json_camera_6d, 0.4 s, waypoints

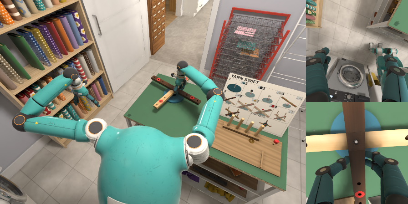R 194 -86 1220, 2 61 79, 67 -59 44, 30, tips 0 -23 144, 12 24 146, -12 24 146. L -413 11 1010, 5 66 75, 98 12 -17, 126, tips 0 75 145, 12 -74 147, -12 -74 147. Base. Camera 955, -5 -66 -75
{"right": {"position": [0.194, -0.086, 1.220], "rotation": [-0.738, -0.523, 0.427, 0.675, -0.591, 0.442], "gripper": 0.030, "thumb": [0.000, -0.023, 0.144], "index": [0.012, 0.024, 0.146], "middle": [-0.012, 0.024, 0.146]}, "left": {"position": [-0.413, 0.011, 1.010], "rotation": [0.204, -0.744, 0.636, 0.978, 0.120, -0.173], "gripper": 0.126, "thumb": [0.000, 0.075, 0.145], "index": [0.012, -0.074, 0.147], "middle": [-0.012, -0.074, 0.147]}, "base": [0.000, 0.000, 0.000]}

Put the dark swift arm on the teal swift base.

{"right": {"position": [0.196, -0.079, 1.226], "rotation": [-0.737, -0.515, 0.438, 0.676, -0.586, 0.447], "gripper": 0.015, "thumb": [0.000, 0.007, 0.131], "index": [0.012, 0.000, 0.137], "middle": [-0.012, -0.002, 0.136]}, "left": {"position": [-0.413, 0.011, 1.009], "rotation": [0.204, -0.744, 0.636, 0.978, 0.120, -0.172], "gripper": 0.126, "thumb": [0.000, 0.075, 0.145], "index": [0.012, -0.074, 0.147], "middle": [-0.012, -0.074, 0.147]}, "base": [0.000, 0.000, 0.000]}
